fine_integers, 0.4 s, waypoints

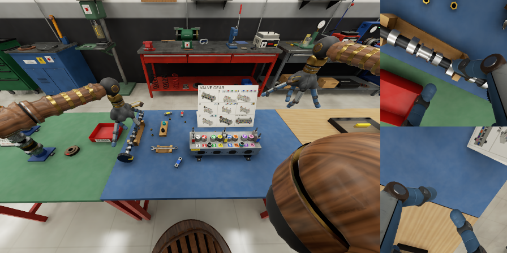R 501 -795 258, 0 0 -100, 74 -67 0, 39, tips 0 -29 179, 145 0 158, 0 29 178, -139 0 164. L 760 131 115, 0 0 -100, -57 -82 0, 45, tips 0 33 179, 146 0 157, 0 -32 179, -146 0 157. Base. Head -20 45. Camera 112 -31 692, 66 -24 -71, -35 -94 0
50067,-79497,25836,-28676,-12769,-71,3895,0,-2919,17888,14530,2,15785,10,2936,17840,-13901,3,16359,76007,13085,11492,29946,-9458,-71,4509,0,3270,17925,14589,4,15730,-29,-3199,17928,-14614,21,15747,0,0,0,-3535,7889

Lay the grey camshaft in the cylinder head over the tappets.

50119,-79512,25798,-28697,-12780,7,3874,0,-2910,17888,14512,2,15800,10,2892,17833,-14550,3,15722,75691,13050,5100,29999,-9324,16,4498,0,3273,17920,14498,4,15751,-30,-3210,17924,-14548,21,15740,3,-1,0,-3531,7891
